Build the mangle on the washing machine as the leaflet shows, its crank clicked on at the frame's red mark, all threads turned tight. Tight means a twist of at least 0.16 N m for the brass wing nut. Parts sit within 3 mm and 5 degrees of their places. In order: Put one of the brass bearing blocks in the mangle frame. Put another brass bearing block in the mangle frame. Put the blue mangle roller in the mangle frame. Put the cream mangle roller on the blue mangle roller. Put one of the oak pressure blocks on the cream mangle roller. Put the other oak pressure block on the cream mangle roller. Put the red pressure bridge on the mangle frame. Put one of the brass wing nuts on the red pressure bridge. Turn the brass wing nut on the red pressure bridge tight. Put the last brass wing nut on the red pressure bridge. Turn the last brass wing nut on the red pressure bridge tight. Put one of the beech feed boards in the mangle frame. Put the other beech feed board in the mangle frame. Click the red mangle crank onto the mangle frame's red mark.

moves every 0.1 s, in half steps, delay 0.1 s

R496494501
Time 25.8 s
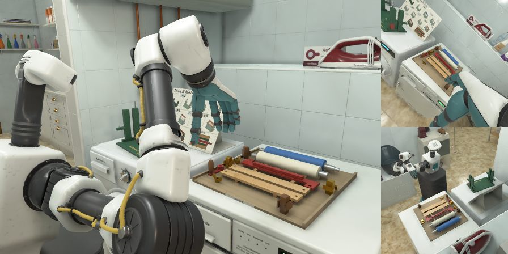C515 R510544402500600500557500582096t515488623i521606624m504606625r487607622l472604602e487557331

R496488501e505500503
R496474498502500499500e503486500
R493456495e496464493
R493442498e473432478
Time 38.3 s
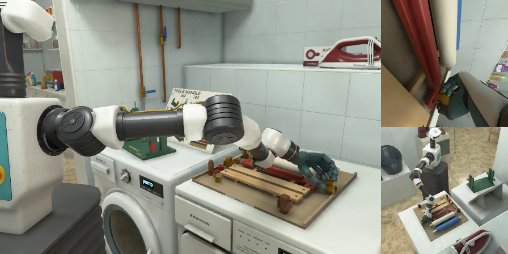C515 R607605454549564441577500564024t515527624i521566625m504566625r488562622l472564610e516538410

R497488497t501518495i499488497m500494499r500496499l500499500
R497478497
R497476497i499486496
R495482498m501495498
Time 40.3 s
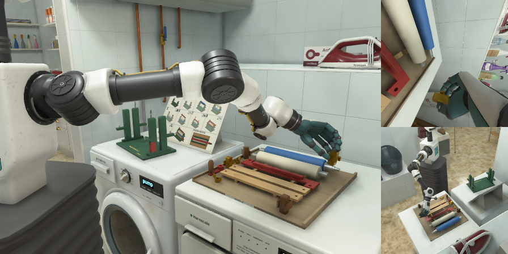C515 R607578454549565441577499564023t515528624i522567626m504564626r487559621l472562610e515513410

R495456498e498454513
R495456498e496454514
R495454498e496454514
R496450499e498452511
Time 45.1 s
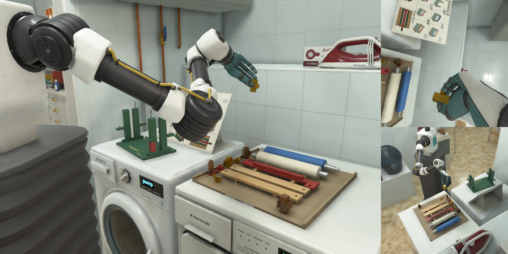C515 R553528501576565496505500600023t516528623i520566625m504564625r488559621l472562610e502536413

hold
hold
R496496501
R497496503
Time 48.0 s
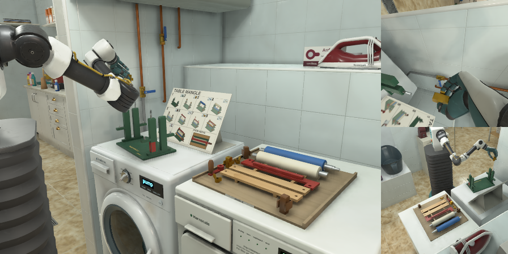C515 R419529606561564546440500580023t515527624i521566625m504564625r487559621l472562610e437537505

hold
hold
R502524494
R514554492500502500500
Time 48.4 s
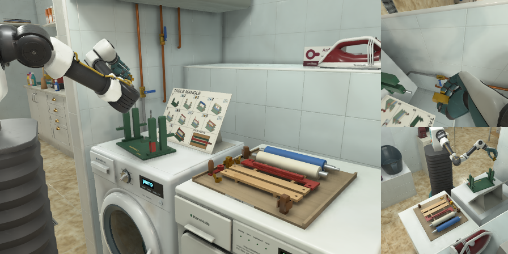C515 R420529605561564546440500580023t515527624i521566625m504564625r487559621l472562610e437537505

R520568493500504500500
R518562492
R507538492
R500508496
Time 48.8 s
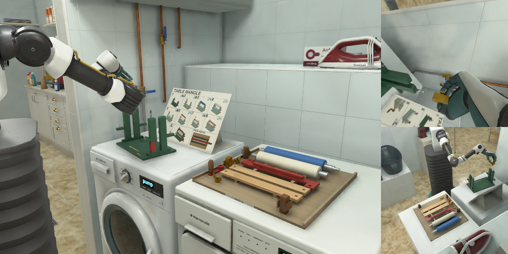C515 R424543604562565545441500581023t515527624i521566625m504564625r487559621l472562610e443538498

hold
hold
R480530503506500496500
R464562505514500492500
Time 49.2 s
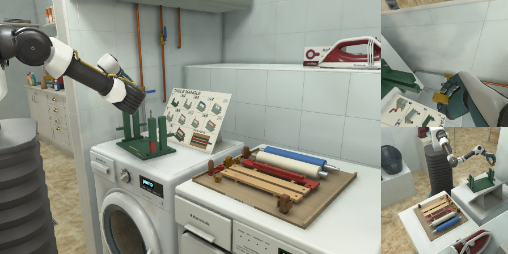C515 R424544604562564545441500581023t515527624i521566625m504564625r487559621l472562610e444538497

R466572504512500492500
R480562501507500494500
R492552499
R497548497
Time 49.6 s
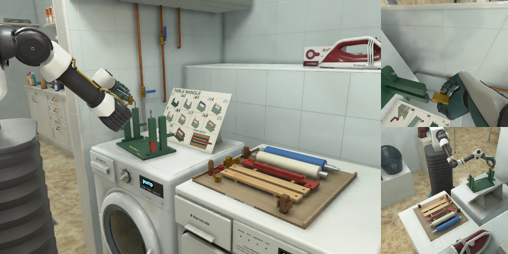C515 R418558605565558549441497581023t514527624i521566625m504564625r487559621l472562610e431553493

R499550497
R499554497t502518495
R497560497
R497568501
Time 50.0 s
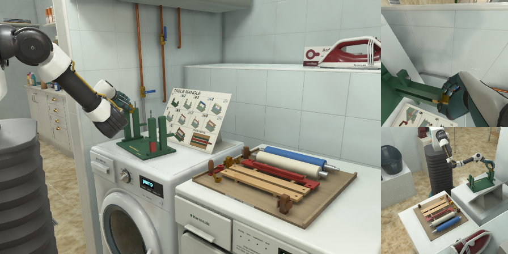C515 R418568605565558550441497581023t514527624i521565625m504564625r487559621l472562610e427557489

R497572501
R497574501
R497576501
R497572501
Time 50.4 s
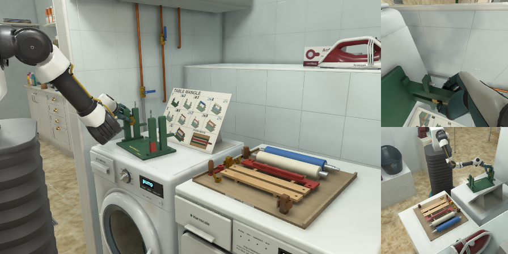C515 R418586605565558549441497581023t515526624i521565625m504563625r487558621l472562610e422562486

R497556501
R498538499
R497516501
hold
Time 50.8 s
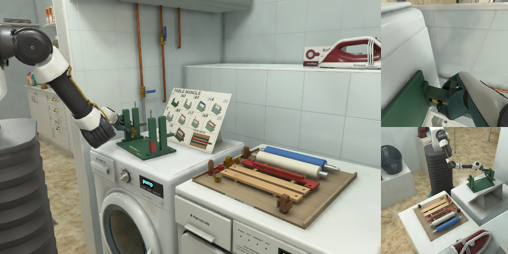C515 R418599605565558550441497581023t515526624i521565625m504563625r487558621l472562610e417564485

R497496501
hold
R497496501t502515496i499491497m501498499
Rt501505499i500497499m500499500
Rt500499500i500501500m500501500r500501500l500501500
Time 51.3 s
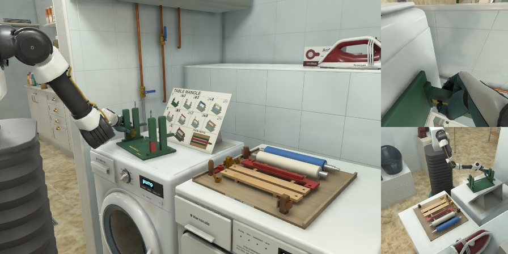C515 R418600605565558550441497581023t515526624i521565625m504563625r487558621l472562610e417564485

Rt500497500i500503500m500504500r500504500l500504500
Rt499496500i500505500m500506500r500506500l500506500
Rt500490499i500511500m500513500r500513500l500512500
Rt500490499i500509500l500512500
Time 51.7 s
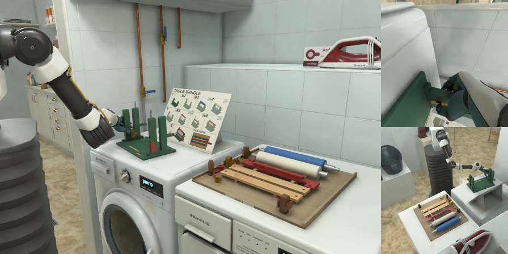C515 R418600605565558550441497581029t515523625i521567625m504566625r487561621l472565610e417564485

Rt500496500r500512500l500510499
hold
hold
R497492497t500502500
